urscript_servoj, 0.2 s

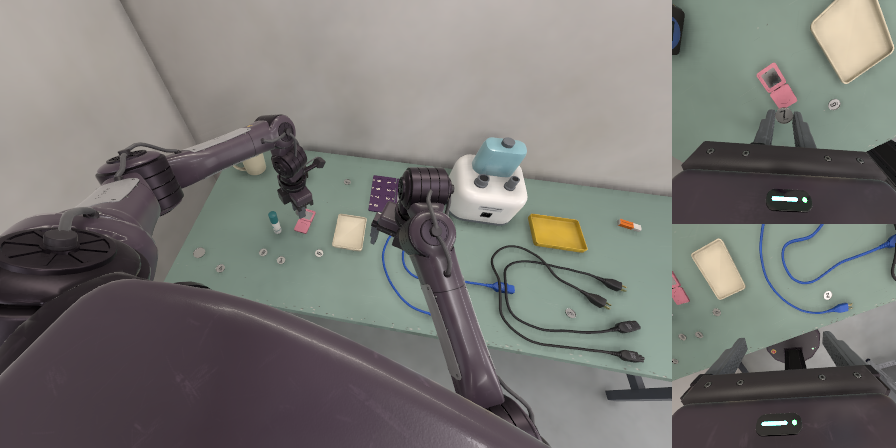R joints 18 -8 -40 94 15 -113 26, 442 43 234, 0 0 -100, 0 -100 0, 110. L joints 45 47 -58 65 -74 -25 68, 505 359 99, 0 0 -100, -47 -88 0, 25. Torso joints 902. Base. Camera 118 35 799, 48 25 -84, 46 -89 0
servoj([0.3143, -0.1329, -0.7033, 1.6373, 0.2657, -1.9735, 0.4621]) # right
rq_move(0) # right
servoj([0.7939, 0.8181, -1.0086, 1.1396, -1.2885, -0.4306, 1.1916]) # left
rq_move(197) # left
set_torso([0.902])
set_base([0.000, 0.000, 0.0000])

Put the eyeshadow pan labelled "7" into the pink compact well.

servoj([0.7843, 0.7914, -1.0236, 1.0828, -1.2429, -0.4258, 1.1430]) # left
rq_move(206) # left
set_base([0.000, 0.000, -0.0002])
